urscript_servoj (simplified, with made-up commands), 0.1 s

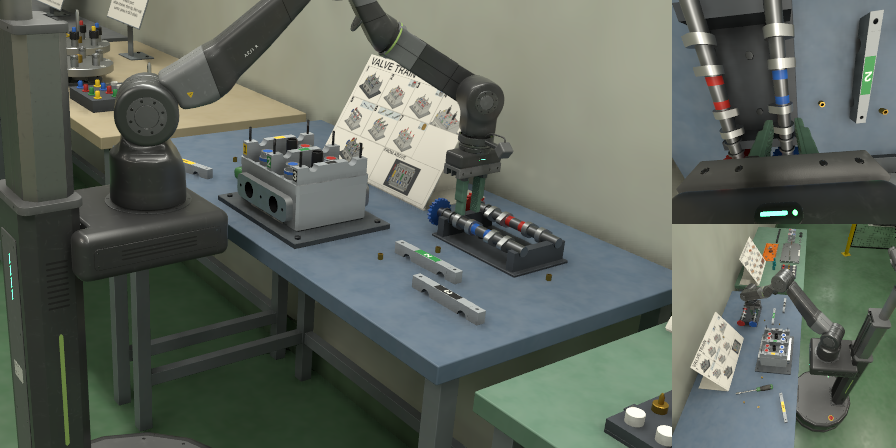R joints 25 59 61 0 60 66, 604 -327 83, 0 0 -100, -100 2 0, 30. Torso joints 545. Base. Camera -646 -1530 695, 57 74 -36, 81 -59 5
servoj([0.4397, 1.0288, 1.0618, 0.0036, 1.0509, 1.1540])
rq_move(186)
set_torso([0.545])
set_base([0.000, 0.000, 0.0000])

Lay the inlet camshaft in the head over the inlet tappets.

servoj([0.4373, 1.0625, 1.0768, -0.0054, 0.9984, 1.1523])
set_base([0.000, 0.000, -0.0002])
